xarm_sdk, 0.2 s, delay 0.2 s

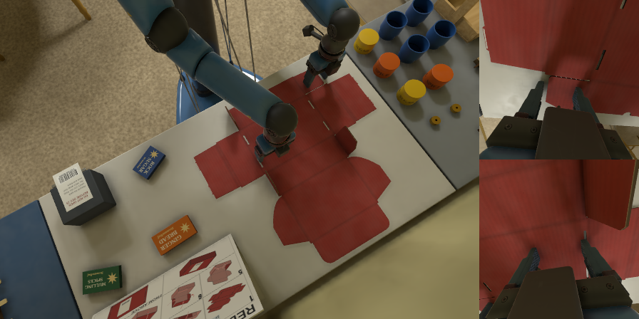R 496 -55 15, 1 0 -100, -5 -100 0, 80. L 369 198 15, 0 -8 -100, -4 -100 8, 56. Base. Camera 663 -248 804, -24 12 -96, 53 85 -3
right.set_servo_cartesian([495.9, -55.0, 14.8, 180.0, -0.3, -2.8])
right.set_gripper_position(722)
left.set_servo_cartesian([369.1, 197.6, 14.8, 175.7, 0.0, -2.6])
left.set_gripper_position(508)
base.move(0.0, 0.0, 0.0)

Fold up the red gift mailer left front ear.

right.set_servo_cartesian([494.9, -55.1, 2.5, 179.8, -0.1, -2.7])
right.set_gripper_position(723)
left.set_servo_cartesian([370.4, 187.4, 10.2, 175.3, 0.2, -2.6])
left.set_gripper_position(506)
base.move(0.1, 0.0, 0.0)
